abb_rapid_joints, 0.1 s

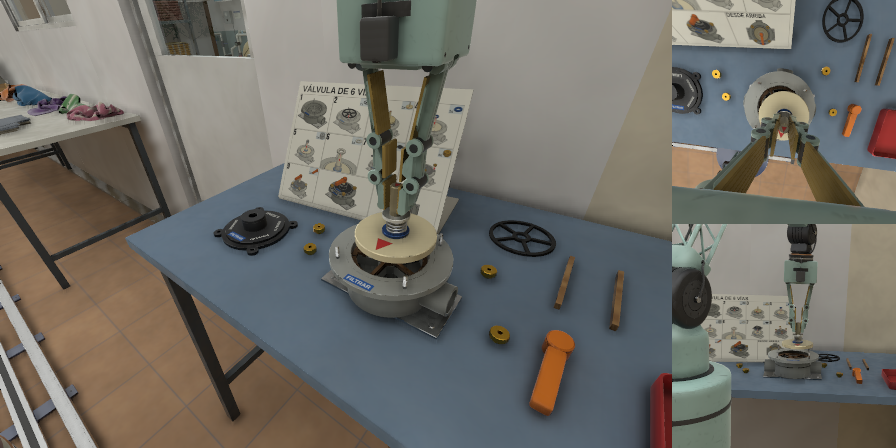R joints 27 31 115 0 34 -27, 630 -299 196, 0 0 -100, 1 -100 0, 17. Torso joints 157. Base. Camera 276 -490 406, 64 55 -54, 62 -78 -6
MoveAbsJ [26.5,30.8,115.4,0.0,33.6,-27.3], vmax, fine, tool0;
g_MoveTo 16.7;
Set_torso [156.7];
Set_base [0.0,0.0,0.0];

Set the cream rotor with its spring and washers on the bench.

MoveAbsJ [30.3,30.1,115.8,0.2,34.0,-31.0], vmax, fine, tool0;
g_MoveTo 9.3;
Set_base [0.0,0.1,0.0];
